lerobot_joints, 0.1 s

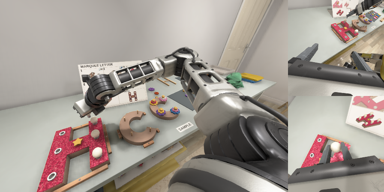R joints 108 45 -107 120 -122 59 72, 506 -110 127, 65 21 -73, 27 -96 -3, 31. L joints 5 58 40 117 -67 97 -30, 348 326 221, 41 -72 -56, -87 -50 0, 110. Torso joints 288. Base. Head -44 32. Camera 105 -63 404, 61 -59 -52, -70 -72 0
{"right_j1.pos": 107.6, "right_j2.pos": 44.6, "right_j3.pos": -106.7, "right_j4.pos": 119.7, "right_j5.pos": -121.8, "right_j6.pos": 59.4, "right_j7.pos": 72.2, "right_grip.pos": 28, "left_j1.pos": 4.9, "left_j2.pos": 57.5, "left_j3.pos": 40.2, "left_j4.pos": 117.3, "left_j5.pos": -66.7, "left_j6.pos": 97.3, "left_j7.pos": -29.8, "left_grip.pos": 100, "t1.pos": 288.5, "forward.pos": 0.0, "left.pos": 0.0, "turn_left.pos": 0.0, "pan.pos": -44.1, "tilt.pos": 31.5}

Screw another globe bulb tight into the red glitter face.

{"right_j1.pos": 104.9, "right_j2.pos": 36.6, "right_j3.pos": -106.4, "right_j4.pos": 112.2, "right_j5.pos": -124.1, "right_j6.pos": 54.1, "right_j7.pos": 69.8, "right_grip.pos": 26, "left_j1.pos": 5.0, "left_j2.pos": 57.6, "left_j3.pos": 40.2, "left_j4.pos": 117.2, "left_j5.pos": -66.6, "left_j6.pos": 97.3, "left_j7.pos": -29.8, "left_grip.pos": 100, "t1.pos": 288.1, "forward.pos": 0.0, "left.pos": 0.0, "turn_left.pos": 0.0, "pan.pos": -44.2, "tilt.pos": 31.5}
